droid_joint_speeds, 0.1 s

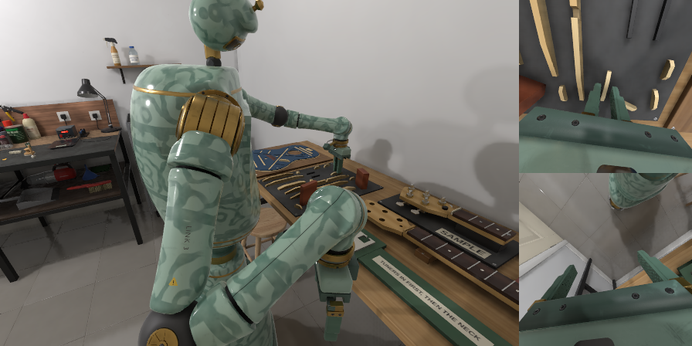R joints -16 39 18 142 155 165 138, 242 -361 86, -1 1 -100, 18 98 1, 110. L joints 64 39 -65 61 98 -99 60, 559 348 26, 0 0 -100, -19 98 0, 18. Torso joints 382. Base. Camera 101 -662 511, 7 90 -42, 99 -10 -4

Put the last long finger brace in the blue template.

[0.00, 0.00, 0.00, 0.00, 0.00, 0.00, 0.00, 0.00, -0.02, -0.04, 0.00, -0.07, -0.04, 0.05, -0.05, 0.84, 0.000, 0.000, 0.000, 0.00]
